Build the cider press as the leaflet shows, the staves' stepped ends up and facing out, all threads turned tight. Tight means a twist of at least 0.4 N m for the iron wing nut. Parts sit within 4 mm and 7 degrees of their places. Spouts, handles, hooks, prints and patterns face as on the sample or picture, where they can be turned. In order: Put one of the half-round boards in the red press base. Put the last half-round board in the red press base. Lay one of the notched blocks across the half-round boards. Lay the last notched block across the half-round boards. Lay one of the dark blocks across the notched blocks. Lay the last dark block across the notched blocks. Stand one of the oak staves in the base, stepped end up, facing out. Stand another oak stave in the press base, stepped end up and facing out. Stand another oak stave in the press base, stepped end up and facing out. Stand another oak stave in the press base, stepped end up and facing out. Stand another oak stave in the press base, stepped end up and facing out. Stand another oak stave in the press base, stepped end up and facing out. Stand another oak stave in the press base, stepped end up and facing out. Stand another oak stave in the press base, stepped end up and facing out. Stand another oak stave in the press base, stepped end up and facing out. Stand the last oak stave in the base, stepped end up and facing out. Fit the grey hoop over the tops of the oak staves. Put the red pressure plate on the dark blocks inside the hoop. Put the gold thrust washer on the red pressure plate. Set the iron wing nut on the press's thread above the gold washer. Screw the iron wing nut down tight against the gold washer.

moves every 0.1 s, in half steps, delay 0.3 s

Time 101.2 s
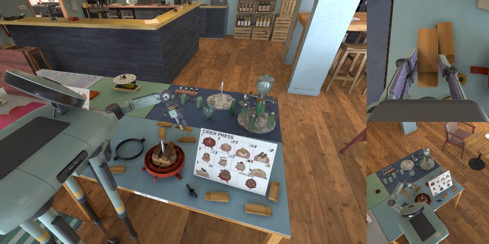C538 R490720519539590478487482403041e380680514

R484470465489470522500
R481472465489470522500e507454492
R481472465489472522500
R481472465489472522500
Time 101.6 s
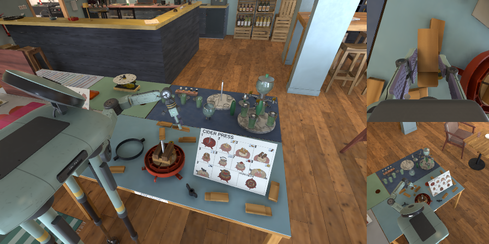C538 R486713512529593479513474404041e381671514

R482472464489470522500
R481474465489470522500
R481474465489470522500
R481476465489470522500e506466490
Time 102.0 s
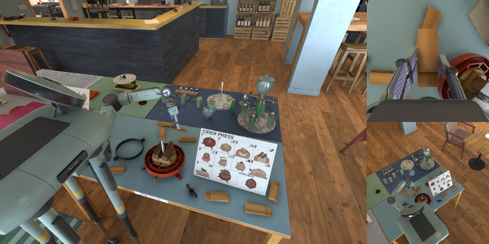C538 R482707504518596477538471412041e382662512

R481476465488472521500e506466490
R480478467488472521500
R480480467487472522500
R480484467485472521500e506506501
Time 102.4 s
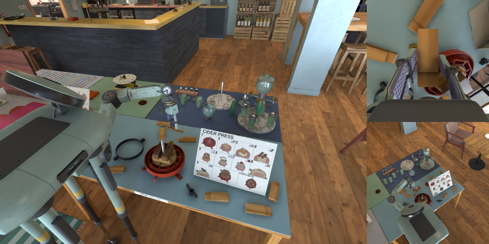C538 R478702496509596472561473426041e383655510

R481486470485470521500e503518507
R481490473483472520500
R483492474483474520500
R482494475480474521500
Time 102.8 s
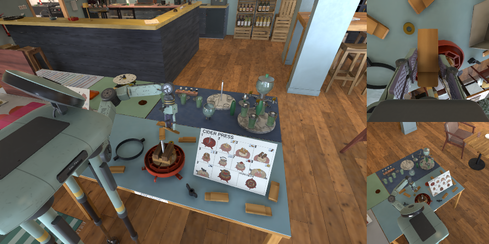C538 R474698489501593463580477444041e384655510

R481496477479474520500
R482502480477474519500
R484506484476476516500
R486510485475478515500e483520506
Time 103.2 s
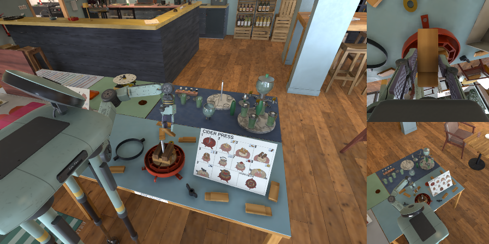C538 R470696483495587451592485464041e383656510

R485512486472478516500e480524507
R488514486470480515500e481532508
R492516486469482512500e479554511
R495514485473484510500e483570513
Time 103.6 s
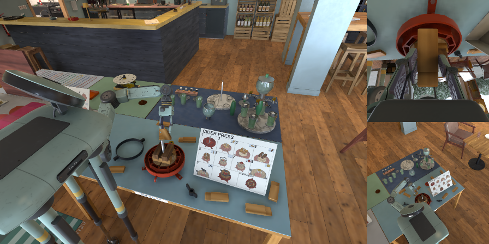C538 R467698480496576435598492484041e379660511

R498510487479488508500e491568511
R498506492488492504500e494544506
R499502497
R500500500500500500500
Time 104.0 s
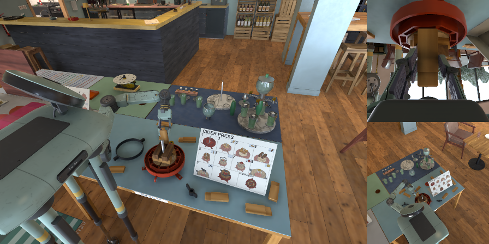C538 R465701476499560420600498498041e376673514

hold
hold
R500504500
R500510500
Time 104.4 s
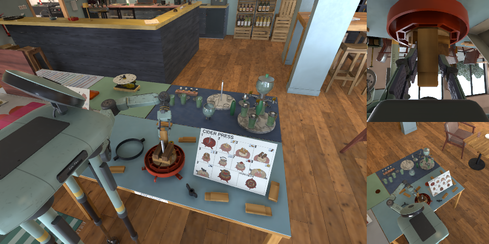C538 R465701476500557418600500500041e375675514

R500516500
R500520500
R500524500
R500524500
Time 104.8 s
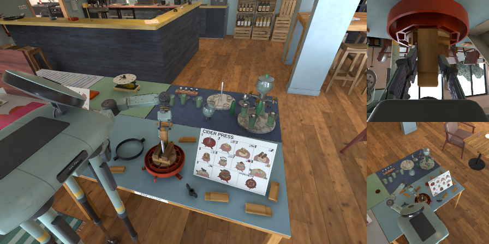C538 R465703476500557418600500500041e375676514

R500524500
R500524500
R500516500
hold
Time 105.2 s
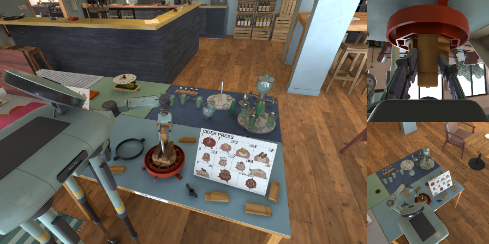C538 R465708476500557418600500500041e375679514

hold
R500502500500500500510
R500502500500500500505
hold
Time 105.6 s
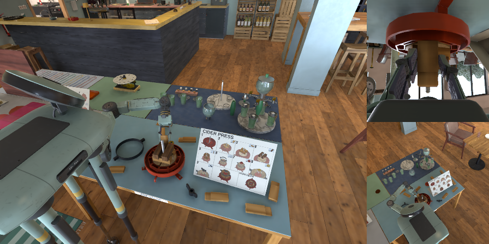C538 R465710476500557418600500500041e375681514

hold
R500490512e498486499
R500476531501502498500
R500460539506508494500
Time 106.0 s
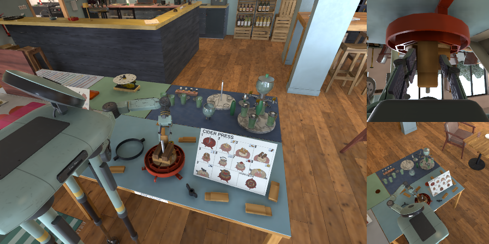C538 R465711476500557418600500500047e375681514

R501444533512518488500
R502436520516524484500
R501438505517526483500e528456496
R502446497517528483500e525458494
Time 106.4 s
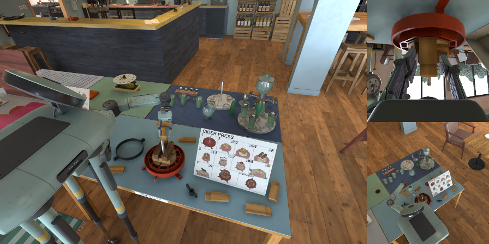C538 R465702483498561421600495494047e378675514

R501454491516530484500e525464494
R500464488515530486500
R499474483515530486500
R498484480515530486476
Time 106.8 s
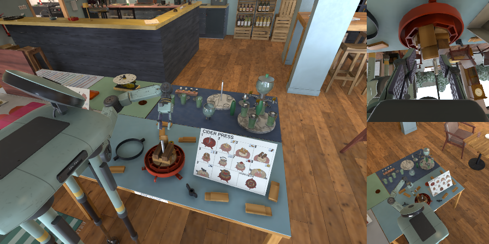C538 R465690483491572431595485471047e384667513

R498490480516530489500
R500496481516530489500
R500498484515530486500
R499500486515530486500e512488496
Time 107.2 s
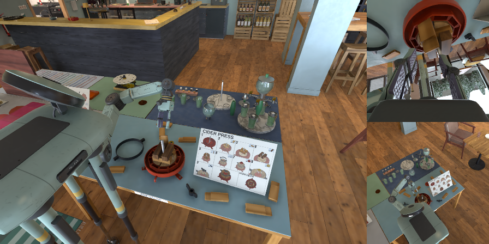C538 R465686479484581443584481449039e388663512

R499500486515532486500e512488496
R501502487515530486500e507476492
R500502488515530486500e496460488
R497500489515530486500e497468489
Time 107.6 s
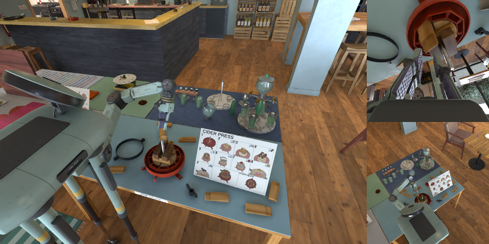C538 R465686476481589458567480428023e391660511

R499500490515530486500e501484494
R500500488514530485500
R500500488514530485500
R499502490514530485500
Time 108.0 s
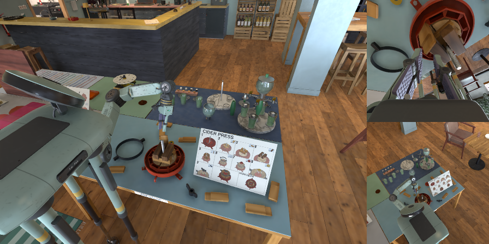C538 R465686473483595473547484413023e391654509

R501502491514530485500
R502504492514528485500
R501508494516528484500e488496500
R500514496514528485500e475480495
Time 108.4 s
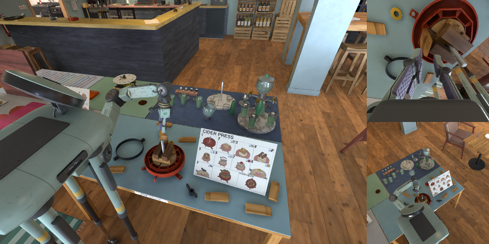C538 R465686471489598487524490403023e391655509

R499518497512524488500e474478493
R500514500507516492500
R500506500
hold
